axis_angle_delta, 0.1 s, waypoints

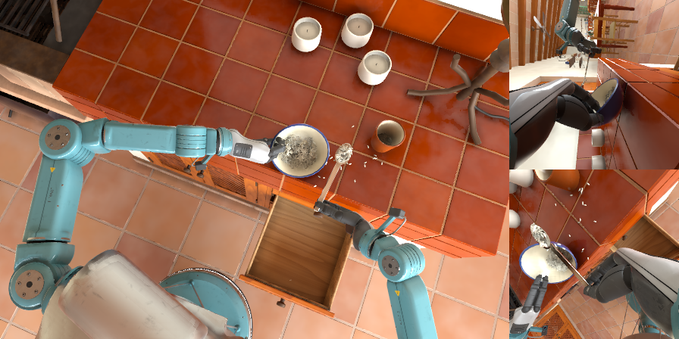R 502 -241 964, 14 99 -10, 32 -14 -94, 0, tips 16 37 124, 22 51 126, 4 49 124. L 610 -77 955, 68 -31 -67, 17 95 -26, 0, tips 16 -42 123, 23 -55 124, 4 -56 125. Camera 305 -156 1857, 24 10 -97, 37 -93 -1

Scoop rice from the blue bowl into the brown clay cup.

right position: 3.0 -0.8 0.0; rotation: 0.02 -0.02 -1.00 7.4; thumb: -0.2 1.7 -0.6; index: -0.2 -1.2 -0.5; middle: 0.1 -0.6 -0.3
left position: 0.0 0.0 0.0; rotation: 1.00 -0.02 -0.05 0.2; thumb: 0.7 -2.8 -1.4; index: -0.3 1.9 -1.0; middle: 0.1 1.3 -0.7
